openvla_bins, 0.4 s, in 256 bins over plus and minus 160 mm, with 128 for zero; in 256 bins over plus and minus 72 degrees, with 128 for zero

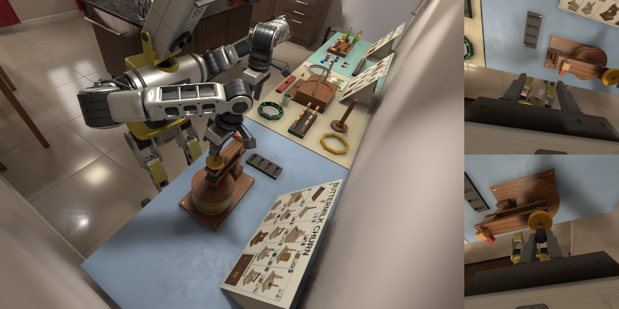R -48 -15 659, -29 55 79, -56 57 -60, 21. L 67 -184 764, -11 66 74, -55 58 -60, 60. Base. Camera 1581, 12 -66 -74

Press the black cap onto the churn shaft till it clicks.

128 133 133 128 128 128 0 128 128 128 128 128 128 140 128 128 128
